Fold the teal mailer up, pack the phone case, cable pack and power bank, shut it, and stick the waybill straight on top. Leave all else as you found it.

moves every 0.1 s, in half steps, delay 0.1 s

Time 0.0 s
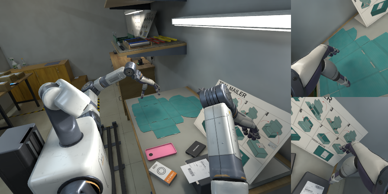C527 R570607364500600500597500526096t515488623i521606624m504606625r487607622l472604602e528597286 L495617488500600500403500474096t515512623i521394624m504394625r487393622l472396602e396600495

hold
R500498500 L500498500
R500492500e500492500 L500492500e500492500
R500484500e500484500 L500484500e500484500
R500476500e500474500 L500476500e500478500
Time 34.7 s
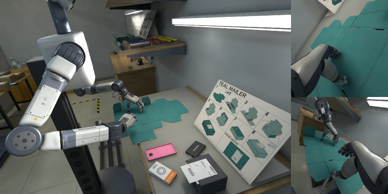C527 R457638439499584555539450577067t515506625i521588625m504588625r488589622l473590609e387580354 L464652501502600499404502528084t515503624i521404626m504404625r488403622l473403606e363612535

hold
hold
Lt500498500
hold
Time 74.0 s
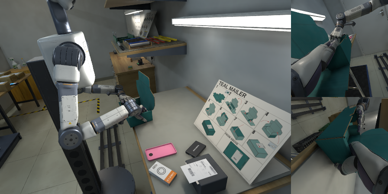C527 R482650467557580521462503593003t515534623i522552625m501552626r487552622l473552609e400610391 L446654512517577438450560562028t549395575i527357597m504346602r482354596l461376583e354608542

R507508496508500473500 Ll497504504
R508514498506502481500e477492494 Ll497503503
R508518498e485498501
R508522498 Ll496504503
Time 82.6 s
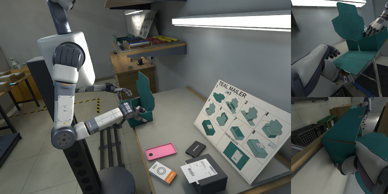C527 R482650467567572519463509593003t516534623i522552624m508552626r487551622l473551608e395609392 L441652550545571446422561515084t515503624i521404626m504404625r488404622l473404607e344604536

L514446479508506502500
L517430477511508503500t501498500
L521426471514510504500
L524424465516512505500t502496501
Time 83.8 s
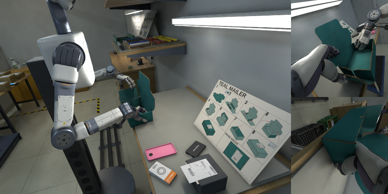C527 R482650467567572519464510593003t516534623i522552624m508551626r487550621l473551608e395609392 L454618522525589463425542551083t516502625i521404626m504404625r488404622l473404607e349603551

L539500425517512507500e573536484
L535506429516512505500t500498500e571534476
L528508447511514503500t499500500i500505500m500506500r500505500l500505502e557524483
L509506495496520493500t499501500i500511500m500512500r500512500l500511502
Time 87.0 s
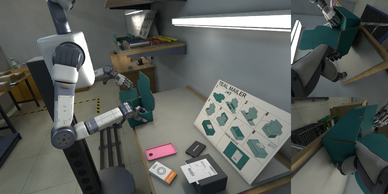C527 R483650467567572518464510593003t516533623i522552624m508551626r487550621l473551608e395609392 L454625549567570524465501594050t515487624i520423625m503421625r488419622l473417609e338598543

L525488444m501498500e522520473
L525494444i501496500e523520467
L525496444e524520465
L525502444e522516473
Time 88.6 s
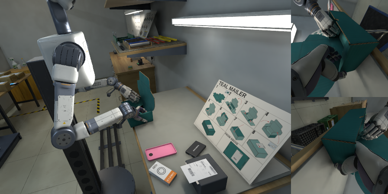C527 R483650467567572518464510593003t516533623i522552624m508551626r487550621l473551608e395609392 L466639516567571524465501594043t515483624i521425625m504424625r488424622l473423609e348606535

L503508501t500496500m500505500r500505500l500505500
L503518505500500509500t500501500i500504500m500505500r500505500l500505500
L501528506501500515500i501499500m500505500r500505500l500505500
L501530506500500518500m500505500r500505500l500505500
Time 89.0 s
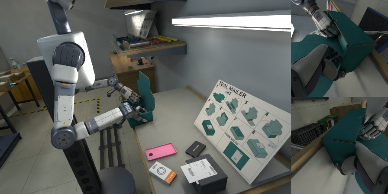C527 R483650467567572518464510593003t516533623i522552624m508551626r487550621l473551608e395609392 L466642516562574524465499594038t515482624i520427625m504431625r488431622l473429609e349607535

L501528506500500521500m500505500r500505500l500505500e524512494
L502524508500500521500i500499500m500502500r500505500l500505500
L504520507500498521500t501491499i500503500r499500500l500499500
L502520508500498521500r500498500
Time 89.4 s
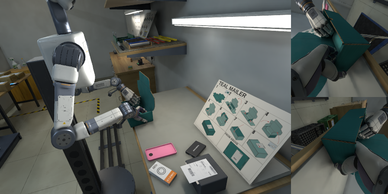C527 R483650467567572518464510593003t516533623i522552624m508551626r487550621l473551608e395609392 L465647517551582524465494594037t515481624i521425625m504433625r488436622l472434609e354609535

L501516506500498518500t500492499i500504500m501502499r500499500l500498500
L501514506499500512500t500495499i500503499m501504499r500501500l500502500
L503512505499500507500t500495500i500504500r500503500
Lt500495500i500504500m500505500l500502500
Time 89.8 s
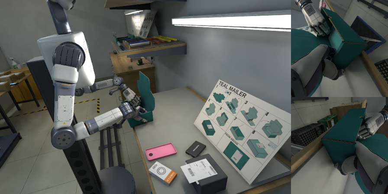C527 R483650467567572519464510593003t516533623i522552624m508551626r487550621l473551608e395609392 L464649518544587524465492593026t516472623i521429625m504433625r488436622l472434609e358610535

L501508506t500495499m500505499
L500508509496500500500t500495498i500504499m500506499
L501508511492500498500t501494498i500504499
L499506512490500498500t501493498i500505499
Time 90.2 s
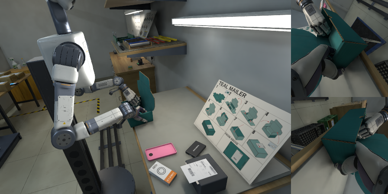C527 R483650467567572519464510593003t516533623i522552624m508551626r487550621l473551608e395609392 L464649518544587521465495594024t515471623i521430625m504433625r488437622l472434609e357610537

L499504512490500498500i500506499m501507498r500502499
L500504509495498498500t501493499
Lt501492498i500508498m500508497r500504499
Lt502492498m500509497
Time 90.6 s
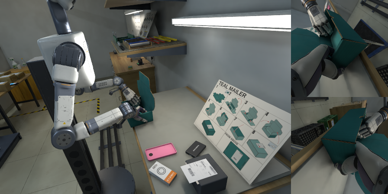C527 R483650467567572519464510593003t516533623i522552624m508551626r487550621l473551608e395609392 L464649518545588517465500594022t515469623i521430625m504433626r487436622l472434609e356609538

Lt502491497i500509498
L502504508t502489497
Li500509498m501510497
Lt502488496i500510497
Lt502487496
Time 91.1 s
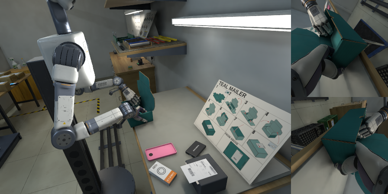C527 R483650467567572519464510593003t516533623i522552624m508551626r487550621l473551608e395609392 L464649518545587517465500594022t515469623i521431625m504433626r487436622l472434609e356609538

Lt502486495i499511497m500511496
Lt502485495
Lt503484495i499512497
Lt503483494
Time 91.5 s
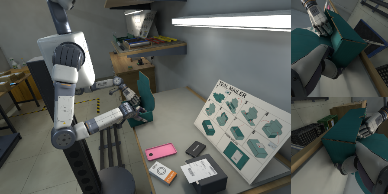C527 R483650467567572519464510593003t516533623i522552624m508551626r487550621l473551608e395609392 L464649519545587517465500594021t515468622i520431625m504433625r487436622l472434609e356609538

Lt503484495m501511497r501505498l500501500
L505504502503500505500t501494498i500505499m500504499r500502499
L507504496506500511500t500501500i500499500m500499500r500499500l500499500
L507504492507498514500m500499500
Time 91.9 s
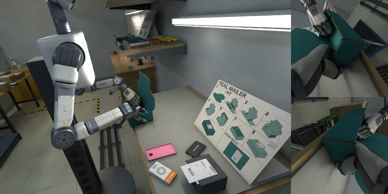C527 R483650467567572519464510593003t516533623i522552624m508551626r487550621l473551608e395609392 L464649518543589518466497594023t515470623i520431625m504434625r487437621l472435609e358610538

L507506492509498513500
L506506494507498510500e518506500
Lt501498500i501500500m500502499
L504502498504500503500t502482496i500508499m500506498
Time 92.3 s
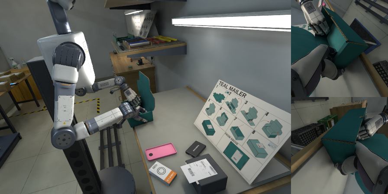C527 R483650467567572519464510593003t516533623i522552624m508551626r487550621l473551608e395609392 L464650518536590523465490593026t514473623i520430625m504433625r487436622l472434609e362611537

L503502501508502502500t504468488i500516496m500509497
L502502504t505463483i500519494m501511496
L502502504503500501500t505465484
Lt504466484i499519494m501512496r500502500l500502500
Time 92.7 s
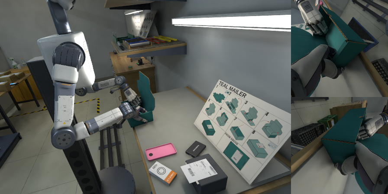C527 R483650467567572518464510593003t516533624i522551624m508551626r487550621l473551608e395609392 L464650519535590527465486593013t515464622i521435624m504437624r487436622l472434609e362612537

Li499517495m500511497r500503500l500503500
L502500492492500498500t504472486r500504500l500504500
L502498495484500495500t505471486i500512496m500508498r500504500l500504500
L501498497481502494500t505470485i500512496r500503500
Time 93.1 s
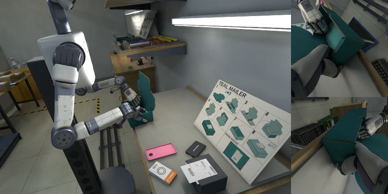C527 R483650467567572518464510593003t516533624i522551624m508551626r487550621l473551608e395609392 L464650520536590523465491593004t515461621i521442623m504442624r487440622l472438609e361611539

L502498499483502493500t505469484i500513495m500510496r500503500l500503500
L504498498488500495500i499514494r501506498
Li499515494m500511495r501507497
L504498495497500499500r501507497
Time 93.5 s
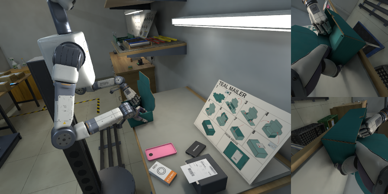C527 R483650467567572518464510593003t516533624i522551624m508551626r487550621l473551608e395609392 L464650520539591515465499594003t514460622i520441624m504441625r488441622l472440609e359610541

hold
hold
L503500494506500486500i499514494m501512494
L503500494511500474500
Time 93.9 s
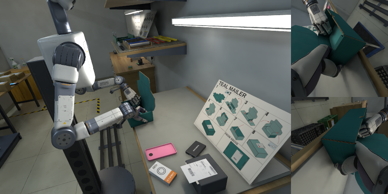C527 R483650467567572519464510593003t516533624i522551624m508551626r487550621l473551608e395609392 L464650520540590515465499594003t514460622i521441624m503441624r488441622l472440609e359610541

L502498495514500467500e453484480
L503498494514500467500
L503500494513500468500
L504504495511500474500
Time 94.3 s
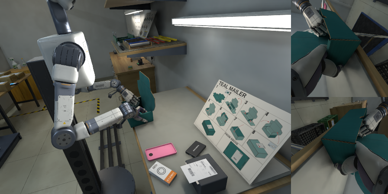C527 R483650466567572518464510593003t516533624i522551624m508551626r487550621l473551608e395609392 L464650520559577525465497594003t515460622i520442623m503442624r488442622l472441609e349606538

L504510495507500483500
L504518495503500489500
L505526497i500512496r500504498
R502518504501498497500 L505532497i500513494m501509496r500505498
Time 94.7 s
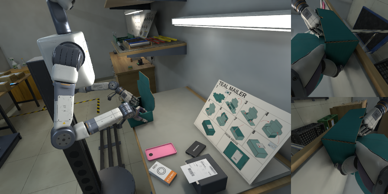C527 R483650466568571518464510593003t516533624i521551624m508551626r487550621l473551608e395609392 L464650520562574527464496593003t515461622i521443623m503442624r488442621l472441609e348606537

L505532497
hold
hold
hold
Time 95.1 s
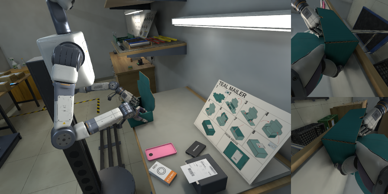C527 R483650466568571518464510593003t516533624i521551624m508551626r487550621l473551608e395609392 L464651520561574527463497593003t514461622i521443623m503442624r487443621l472441609e348606537

hold
R510504502501500497500 L512514498502504495500
R519496501499502498500 L524500499501504497500e517508498
R532494501501504497500 L542494498500504496500
